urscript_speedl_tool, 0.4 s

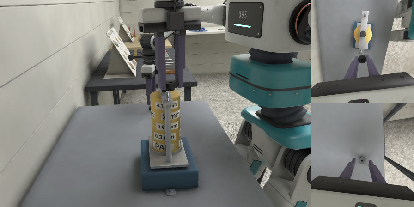R -31 423 1239, 0 100 0, 23 0 97, 52. L 30 183 652, 0 100 0, 95 0 30, 30. Base. Camera 473, -1 34 94, 100 4 0

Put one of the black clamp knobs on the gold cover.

speedl(in_tool([0.000, 0.000, 0.000, 0.00, 0.00, 0.00]), a=5) # right
rq_move(152) # right
speedl(in_tool([0.007, 0.000, 0.005, 0.00, 0.00, 0.00]), a=5) # left
rq_move(254) # left
set_base([0.000, 0.000, 0.000])
